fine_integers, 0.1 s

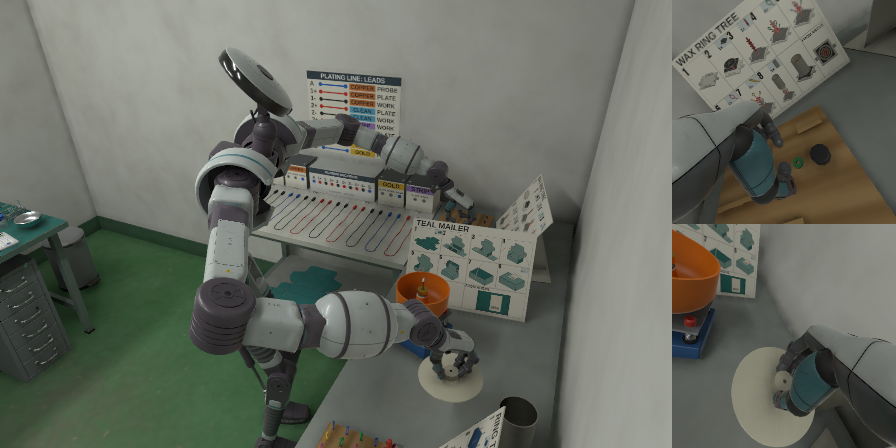R 633 -453 154, 1 0 -100, 92 40 1, 29, tips 21 32 153, 34 82 154, 9 82 154. L 773 494 52, 0 0 -100, -97 26 0, 15, tips 24 -33 133, 26 -83 135, 9 -54 93. Base. Camera 460 -1360 1127, -11 86 -51, 99 11 -3
63286,-45280,15415,17210,26179,114,2931,2092,3240,15291,3421,8232,15433,932,8190,15420,77285,49355,5156,-19078,24936,-25,1543,2423,-3289,13346,2601,-8334,13521,863,-5411,9270,0,0,0

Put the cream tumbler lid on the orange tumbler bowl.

62975,-42829,20515,16403,26694,118,1476,2301,5478,14664,3255,7074,15122,822,7169,15070,77290,49368,5152,-19078,24933,-20,1553,2434,-3279,13349,2601,-8348,13528,864,-5412,9282,4,4,1
